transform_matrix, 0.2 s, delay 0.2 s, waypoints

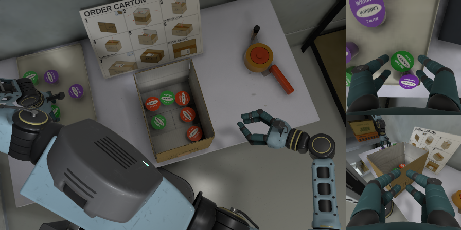R 387 -204 291, 0 91 -41, 100 0 0, 10, tips 19 -13 132, 19 13 131, -19 13 131, -19 -13 131. L 172 443 66, 0 0 -100, -72 -69 0, 57, tips 19 37 131, 19 -36 131, -19 -37 131, -19 37 131. Base. Camera 85 -115 1250, 23 12 -97, 45 -89 0
right matrix: -0.002 1.000 -0.002 0.387 0.411 0.003 0.911 -0.204 0.911 0.001 -0.411 0.291; gripper: 0.010; thumb: 0.019 -0.013 0.132; index: 0.019 0.013 0.131; middle: -0.019 0.013 0.131; ring: -0.019 -0.013 0.131
left matrix: 0.689 -0.725 -0.003 0.172 -0.725 -0.689 -0.003 0.443 0.001 0.004 -1.000 0.066; gripper: 0.057; thumb: 0.019 0.037 0.131; index: 0.019 -0.036 0.131; middle: -0.019 -0.037 0.131; ring: -0.019 0.037 0.131
base: 0.000 0.000 0.000

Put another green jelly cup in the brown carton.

right matrix: -0.002 1.000 -0.002 0.387 0.411 0.003 0.912 -0.204 0.912 0.001 -0.411 0.291; ring: -0.019 -0.014 0.131
left matrix: 0.689 -0.724 -0.003 0.173 -0.724 -0.689 -0.003 0.443 0.001 0.004 -1.000 0.037; gripper: 0.049; thumb: 0.019 0.035 0.131; index: 0.019 -0.034 0.131; middle: -0.019 -0.035 0.131; ring: -0.019 0.035 0.131
